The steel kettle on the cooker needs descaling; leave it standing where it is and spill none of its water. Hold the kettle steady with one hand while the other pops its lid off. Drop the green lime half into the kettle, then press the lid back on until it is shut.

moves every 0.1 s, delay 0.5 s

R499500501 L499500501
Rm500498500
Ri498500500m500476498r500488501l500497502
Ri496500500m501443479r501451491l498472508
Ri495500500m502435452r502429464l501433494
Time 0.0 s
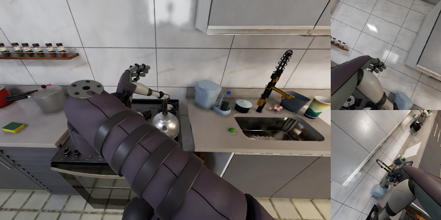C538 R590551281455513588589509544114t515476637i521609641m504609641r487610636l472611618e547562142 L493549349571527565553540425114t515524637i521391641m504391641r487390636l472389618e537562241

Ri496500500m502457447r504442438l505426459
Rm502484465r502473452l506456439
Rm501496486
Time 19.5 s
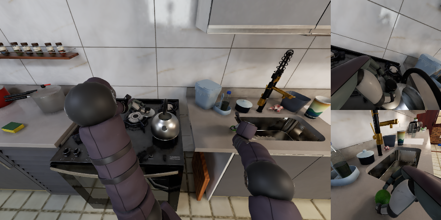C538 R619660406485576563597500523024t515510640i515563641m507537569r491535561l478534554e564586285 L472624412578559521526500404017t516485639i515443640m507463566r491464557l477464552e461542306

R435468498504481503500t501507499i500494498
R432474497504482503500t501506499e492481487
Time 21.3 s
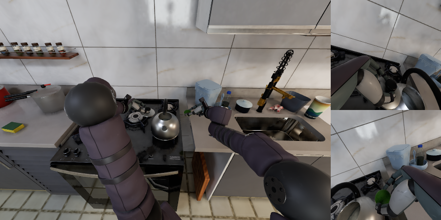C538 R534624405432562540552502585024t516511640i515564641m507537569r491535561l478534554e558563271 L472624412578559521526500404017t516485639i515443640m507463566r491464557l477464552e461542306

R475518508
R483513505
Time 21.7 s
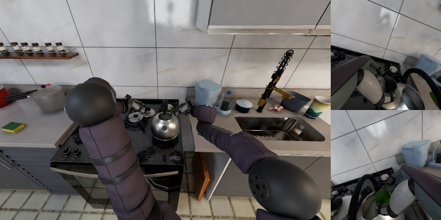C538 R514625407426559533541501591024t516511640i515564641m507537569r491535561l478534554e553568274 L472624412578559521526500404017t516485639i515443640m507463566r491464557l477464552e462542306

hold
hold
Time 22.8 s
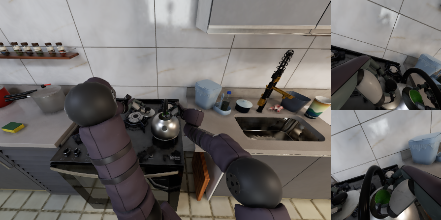C538 R503632411426559532539500592024t516511640i515564641m507537569r491535561l478534554e547574279 L472624412578559521526500404017t516485639i515443640m507463566r491464557l477464552e462542306

Rt500498500m500499507r500498506l500498505
Rm500499507r500498506l500499506
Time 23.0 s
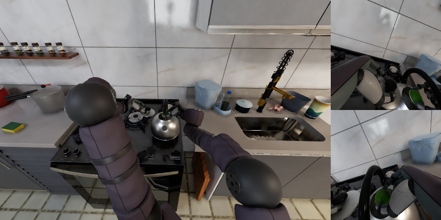C538 R503632411426559532540500592025t515510640i515564641m507537569r491535561l478534554e547574279 L472624412578559521526500404017t516485639i515443640m507463566r491464557l477464552e462542306

Rt499502500m500500505r500499505l500499504
Rm500500504l500499503
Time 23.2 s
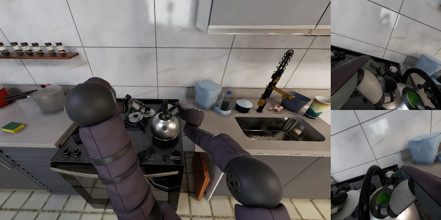C538 R503632411426559532540500592026t515509640i515565641m507537569r491535561l478534554e547574279 L472624412578559521526500404017t516485639i515443640m507463566r491464557l477464552e462542306

R501498498t500501500r500500502
R504495496r500500501l500500501
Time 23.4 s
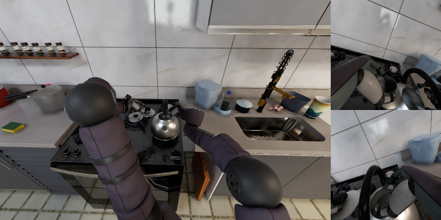C538 R503632411426559532540500592033t515505640i515571641m507536570r491535562l478534555e547574279 L472624412578559521526500404017t516485639i515443640m507463566r491464557l477464552e462542306

R509491493e504493496 L501498498
R516486489e508487492 L506499498
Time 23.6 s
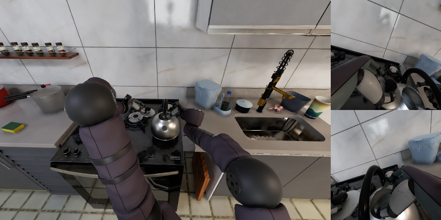C538 R503632411426559532540500592036t515505640i515577641m507535576r491533566l478532559e547574279 L472624412578559521526500404017t516485639i515443640m507463566r491464557l477464552e462542306

R522481485e512482488 L514501498501500499500
R528477480500501500500e514475481 L523503498501500497500
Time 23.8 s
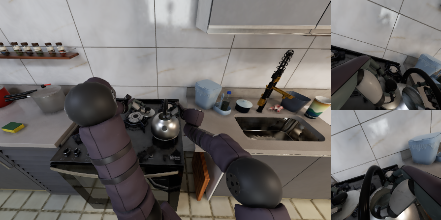C538 R504632411426559532540500592036t515506640i515578641m507535579r491532569l478532562e547574279 L472624412578559521526500404017t516485639i515443640m507463566r491464557l477464552e462542306

R532472474500503500500e513469475 L531504497501500496500
R533471467500506500500e503463467 L537506497501500495500
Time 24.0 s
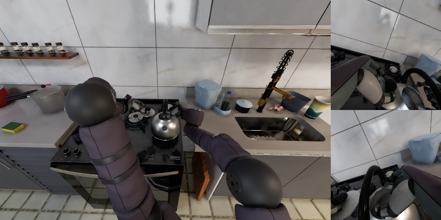C538 R504632410426559532540500592035t515506640i515578641m507535580r491532570l478531562e547574279 L472624412578559521526500404017t516485639i515443640m507463566r491464557l477464552e462542306

R530472461500509500500e490460460 L541506497501500495500
R527475457500512500500e476460456 L542508497501500496500
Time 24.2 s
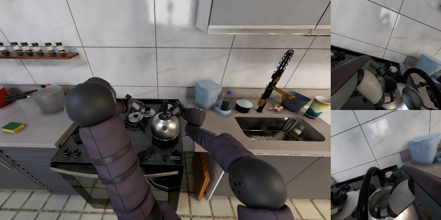C538 R506630409426559532540500592035t515506640i515578641m507535580r491532570l478532563e548572278 L472624411578559521526500404017t516485639i515443640m507463566r491464557l477464552e462542306

R524477455500514500500e468463454 L540508497501500497500
R521479457500514500500e466469457 L534508497
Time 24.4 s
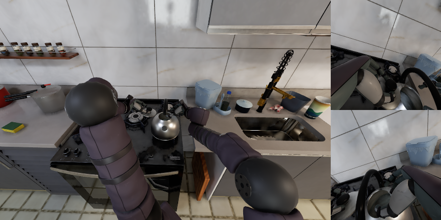C538 R509627407426559532540500592035t515506640i515578641m507535580r491532570l478532563e550569276 L475625412579558522526500404017t516485639i515443640m507463566r491464557l477464552e462542306

R518482461500512500500e470476461 L529507496
R515485469499510500500e476483469 L522505497
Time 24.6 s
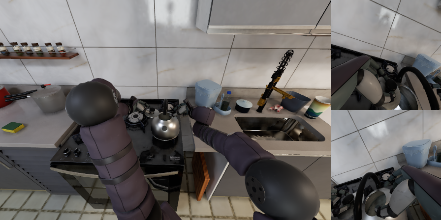C538 R513624404426559534541500591035t515506640i515578641m507535580r491532570l478532563e551564271 L479626411580557522526500404017t516485639i515443640m507463566r491464557l477464552e462542305

R512489476499508500500e482488476 L515504497
R508492484e488493485 L510502498
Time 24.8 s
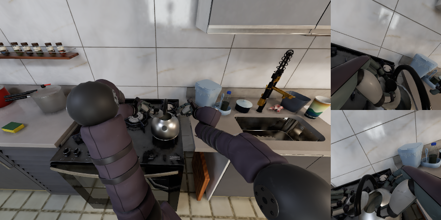C538 R519619398428558538547500588035t515506640i515578641m507535580r491532570l478532563e548557265 L487627411581554522526500404017t516485639i515443640m507463566r491464557l477464552e463542306

Re494496492
hold
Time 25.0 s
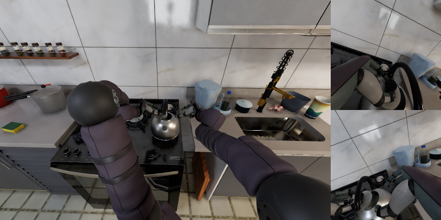C538 R523616391431558544553500585035t515506640i515578641m507535580r491532570l478532563e543552258 L493628411582553522526500404017t516485639i515443640m507463566r491464557l477464552e462542306

hold
hold
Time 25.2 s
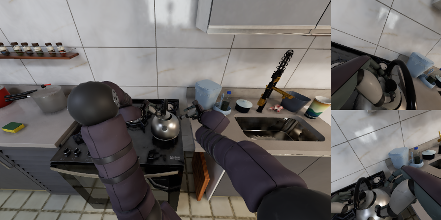C538 R525613386434558547558500581035t515506640i515578641m507535580r491532570l478532563e539548252 L497629411582553522526500404017t516485639i515443640m507463566r491464557l477464552e462542307

L500500499
L500501499
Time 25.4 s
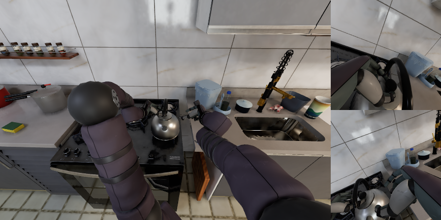C538 R527612384436558550561500579035t515506640i515578641m507535580r491532570l478532563e536547249 L499630411582552522526500404017t516485639i515443640m507463566r491464557l477464552e462542307

L500503499
L500505499t499490499
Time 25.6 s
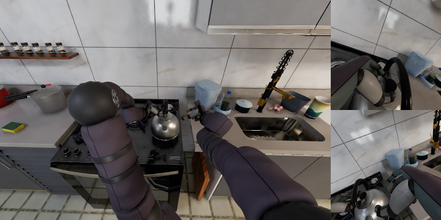C538 R527612383436558550562501579035t515506640i515578641m507535580r491532570l478532563e536547248 L499630411582553522526500404017t516485639i515443640m507463566r491464557l477464552e462542307

L500506498
L500507498
L500508498t499489498i501510496
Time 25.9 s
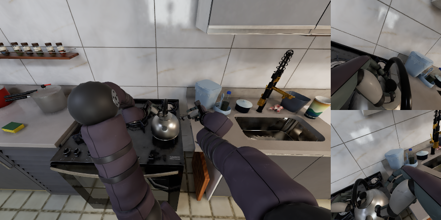C538 R527612383436559550562501579035t515506640i515578641m507535580r491532570l478532563e536547248 L499630411582553522526500404017t516485639i515443640m507463566r491464557l477464552e462542307

L500509498t499486498i501512496
L500510498t499484497i502515494
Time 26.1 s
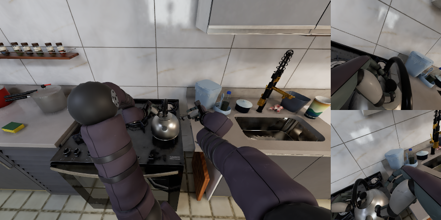C538 R527612383436559550562501579035t515506640i515578641m507535580r491532570l478532563e536547248 L499631411582552522526500404017t516485639i515443640m507463566r491464557l477464552e462543307

L501510498t499482497i502516494
L501510498t499479496i501518493
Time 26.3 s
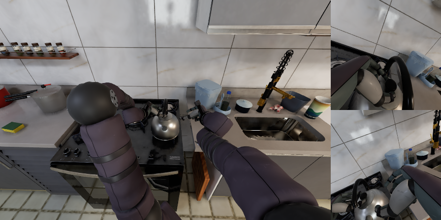C538 R527612383436559550562500579035t515506640i515578641m507535580r491532570l478532563e536547248 L499632411582552522526500404017t515485640i515443640m507463566r491464557l477464552e461543308

Lt499477496i501520492
hold
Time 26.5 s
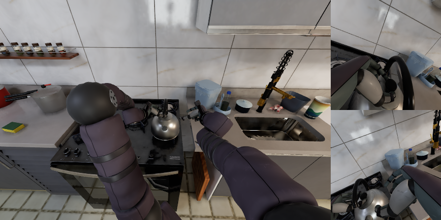C538 R527612383436559550562500579035t515506640i515578641m507535580r491532570l478532563e536547249 L499632411582552522526500404017t516485640i516443640m507463566r491464557l477464552e460544309

Lt499476495i501520492
hold
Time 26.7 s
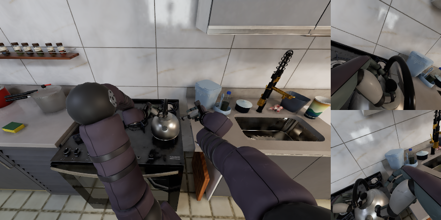C538 R527612383436559550562500579035t515506640i515578641m507535580r491532570l478532563e536547249 L499632411583552522526500403017t517485639i516444639m507463566r491464557l477464552e460544309

hold
L501504498t500488498i501511496
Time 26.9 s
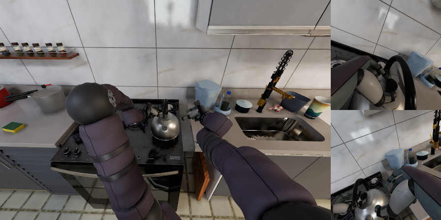C538 R527612383436559550562500579035t515506640i515578641m507535580r491532570l478532563e536547249 L499633412583551523526500403017t518485639i517444639m507463566r491464557l477464552e459544310

L501501498t501500500i501500500
L501499498t500502500i500498500
